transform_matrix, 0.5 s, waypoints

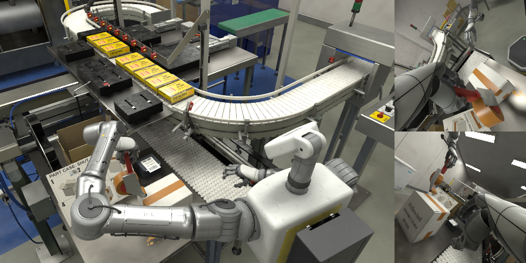R 444 -37 279, 46 41 -79, 58 53 62, 59, tips 13 14 134, 25 88 135, 7 89 135, -11 89 132. L 583 404 480, 23 6 -97, -7 100 5, 17, tips 16 -33 133, 27 -66 136, 7 -67 135, -11 -56 129. Base. Camera -359 560 1362, 70 -36 -62, -45 -89 1
right matrix: -0.670 0.585 0.458 0.444 0.742 0.529 0.411 -0.037 -0.002 0.615 -0.788 0.279; gripper: 0.059; thumb: 0.013 0.014 0.134; index: 0.025 0.088 0.135; middle: 0.007 0.089 0.135; ring: -0.011 0.089 0.132
left matrix: -0.970 -0.068 0.235 0.583 -0.055 0.997 0.060 0.404 -0.238 0.045 -0.970 0.480; gripper: 0.017; thumb: 0.016 -0.033 0.133; index: 0.027 -0.066 0.136; middle: 0.007 -0.067 0.135; ring: -0.011 -0.056 0.129
base: 0.000 0.000 0.000

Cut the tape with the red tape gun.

right matrix: -0.670 0.584 0.458 0.444 0.742 0.529 0.412 -0.038 -0.001 0.616 -0.788 0.279; thumb: 0.013 0.013 0.134; index: 0.025 0.087 0.135
left matrix: -0.969 -0.074 0.236 0.583 -0.058 0.996 0.072 0.403 -0.240 0.056 -0.969 0.482; gripper: 0.001; thumb: 0.008 -0.066 0.120; index: 0.023 -0.046 0.128; middle: 0.006 -0.057 0.131
base: -0.004 0.067 0.000
